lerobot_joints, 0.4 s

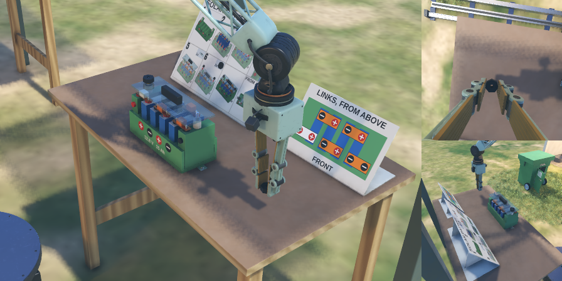R joints 60 66 63 1 50 -61, 544 -876 885, 2 -2 -100, -2 100 -2, 29. Torso joints 231. Base. Camera -320 -1713 1787, 53 65 -55, 79 -61 3
{"j1.pos": 59.8, "j2.pos": 66.1, "j3.pos": 62.5, "j4.pos": 0.6, "j5.pos": 50.0, "j6.pos": -61.2, "grip.pos": 17, "t1.pos": 231.0, "forward.pos": 0.0, "left.pos": 0.0, "turn_left.pos": 0.0}

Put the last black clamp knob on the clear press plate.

{"j1.pos": 58.1, "j2.pos": 58.1, "j3.pos": 75.2, "j4.pos": 0.7, "j5.pos": 46.2, "j6.pos": -88.0, "grip.pos": 0, "t1.pos": 231.0, "forward.pos": 0.0, "left.pos": 0.0, "turn_left.pos": 0.0}
